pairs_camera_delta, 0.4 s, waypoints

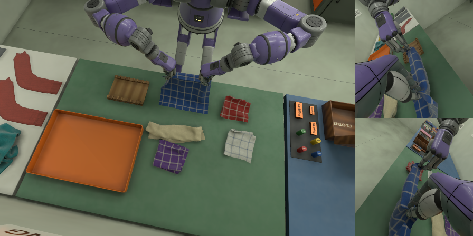R -44 -215 946, -2 38 92, 95 29 -10, 0, tips 15 38 126, 21 53 126, 4 52 126, -13 47 122. L 138 -182 935, -1 38 92, 100 7 -1, 0, tips 14 -38 125, 22 -49 125, 4 -50 126, -12 -47 122. Base. Camera 971, 2 -38 -93

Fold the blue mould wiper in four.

R: position x=+4 y=-13 z=+22 rotation rx=+0.0 ry=-0.4 rz=-0.8 thumb thumb_x=+1 thumb_y=+14 thumb_z=-4 index index_x=+0 index_y=-8 index_z=-2 middle middle_x=+0 middle_y=-4 middle_z=-2 ring ring_x=+0 ring_y=+0 ring_z=+0 | L: position x=+4 y=-12 z=+22 rotation rx=+0.0 ry=+0.3 rz=+0.6 grip=+1 thumb thumb_x=+2 thumb_y=-13 thumb_z=-4 index index_x=-1 index_y=+7 index_z=-2 middle middle_x=+0 middle_y=+4 middle_z=-2 ring ring_x=+0 ring_y=+0 ring_z=+0 | base forward=+0 left=+0 turn_left=+0.0
